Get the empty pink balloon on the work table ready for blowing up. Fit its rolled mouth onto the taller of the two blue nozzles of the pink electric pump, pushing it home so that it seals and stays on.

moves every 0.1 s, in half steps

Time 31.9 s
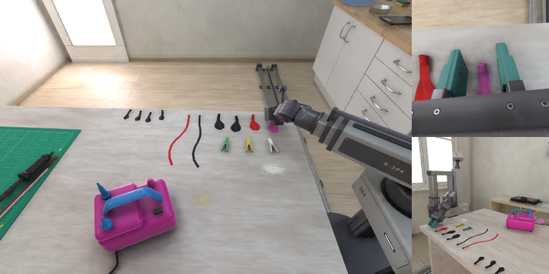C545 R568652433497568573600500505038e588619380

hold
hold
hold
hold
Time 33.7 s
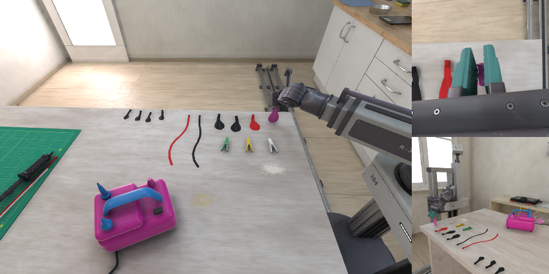C545 R568633433496566575600500505013e588602379

R500446500e500454500
R500446500e500454498
R500444500e500454498
R500446500e500454500
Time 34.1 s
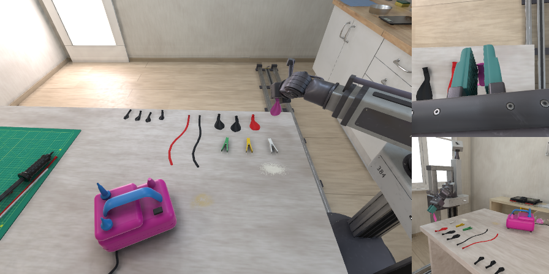C545 R568622433496566575600500505013e588592379

R500448500e500454500
R500454500e500454502
R500466500e498460504
R500482500e500478502
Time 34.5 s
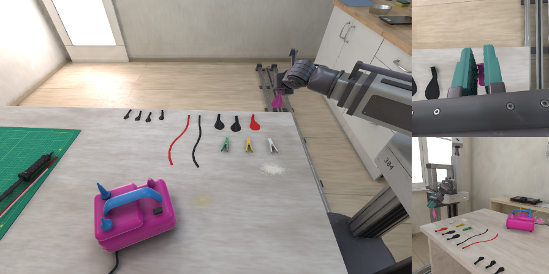C545 R568614433496567574600500505013e588582380

hold
hold
R482510486492502501500
R463520470484506500500
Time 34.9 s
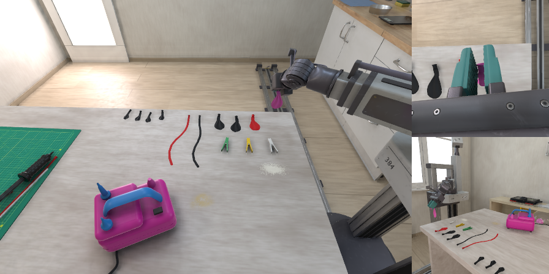C545 R566616431497570571600501503012e587581380

R441532452474510499500
R426538441466514499500
R419540436462514500500
R417538432460514502500
